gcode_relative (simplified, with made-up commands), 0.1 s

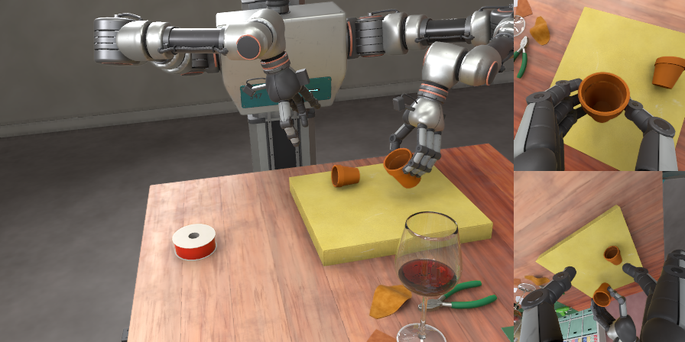R 496 -11 203, 3 27 -96, -93 36 7, 71, tips 0 -45 145, 23 100 132, 0 43 146, -23 100 132. L 576 207 127, 29 -42 -86, -92 -38 -12, 52, tips 0 40 145, 23 -32 147, 0 -29 147, -23 -23 146. Camera 1636 -146 687, -89 2 -45, 7 99 -8

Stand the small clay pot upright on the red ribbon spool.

T1 G91 G1 X-3.7 Y16.3 Z-7.8 A0.7 B-0.6 C4.0 S70.8
T2 G91 G1 X6.6 Y0.3 Z-0.3 A-3.6 B-1.2 C0.7 S37.2
